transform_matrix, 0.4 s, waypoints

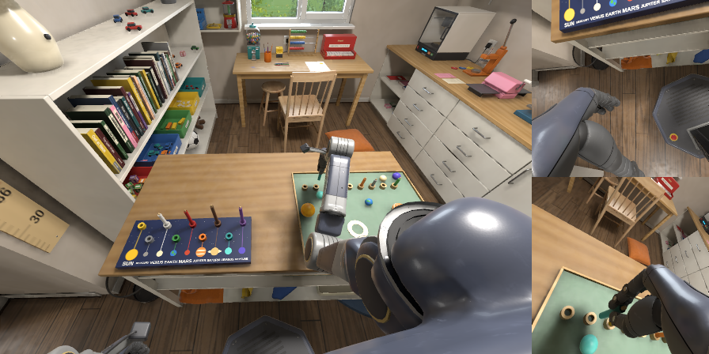R 513 -497 138, 0 0 -100, 78 -62 0, 3, tips 15 36 125, 24 51 126, 7 56 125, -10 40 62, -21 40 56. L 187 213 136, -52 -9 -85, -84 -14 53, 96, tips 15 12 123, 21 -106 124, 4 -106 125, -13 -107 122, -28 -104 102. Base. Head -26 48. Camera 103 -36 729, 60 -30 -74, -45 -90 0
right matrix: 0.625 0.781 0.000 0.513 0.781 -0.625 0.001 -0.497 0.001 -0.001 -1.000 0.138; gripper: 0.003; thumb: 0.015 0.036 0.125; index: 0.024 0.051 0.126; middle: 0.007 0.056 0.125; ring: -0.010 0.040 0.062; little: -0.021 0.040 0.056
left matrix: 0.171 -0.836 -0.521 0.187 -0.985 -0.145 -0.092 0.213 0.001 0.529 -0.848 0.136; gripper: 0.096; thumb: 0.015 0.012 0.123; index: 0.021 -0.106 0.124; middle: 0.004 -0.106 0.125; ring: -0.013 -0.107 0.122; little: -0.028 -0.104 0.102
base: 0.000 0.000 0.000
head: -0.461 0.837

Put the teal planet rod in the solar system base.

right matrix: 0.411 0.911 -0.011 0.462 0.911 -0.411 0.009 -0.363 0.003 -0.013 -1.000 0.149; gripper: 0.000; thumb: 0.016 0.041 0.123; index: 0.023 0.049 0.125; middle: 0.006 0.053 0.124
left matrix: 0.171 -0.836 -0.521 0.187 -0.985 -0.144 -0.093 0.213 0.002 0.529 -0.848 0.136
head: -0.460 0.837
